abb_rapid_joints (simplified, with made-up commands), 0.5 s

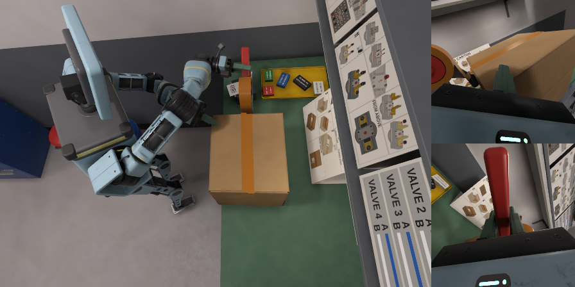R joints 120 -10 -129 62 -134 96 -139, 660 -79 1216, 75 -66 -5, -14 -24 96, 25. L joints 59 5 -64 110 13 -37 3, 420 -201 1157, 47 -88 -3, -77 -39 -51, 0. Torso joints 504. Base. Camera 285 -746 2171, 8 41 -91, 87 -47 -13
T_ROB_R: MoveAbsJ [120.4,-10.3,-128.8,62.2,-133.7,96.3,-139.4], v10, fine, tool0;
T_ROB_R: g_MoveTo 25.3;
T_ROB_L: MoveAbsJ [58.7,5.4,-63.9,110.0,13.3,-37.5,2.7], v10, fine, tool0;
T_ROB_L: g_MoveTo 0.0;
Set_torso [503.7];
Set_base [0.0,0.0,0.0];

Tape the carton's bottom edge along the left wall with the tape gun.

T_ROB_R: MoveAbsJ [121.6,-10.1,-128.9,62.5,-133.2,96.5,-141.5], v10, fine, tool0;
T_ROB_R: g_MoveTo 0.2;
T_ROB_L: MoveAbsJ [58.7,5.6,-64.1,109.8,13.5,-38.0,2.6], v20, fine, tool0;
Set_base [0.0,-0.1,0.0];
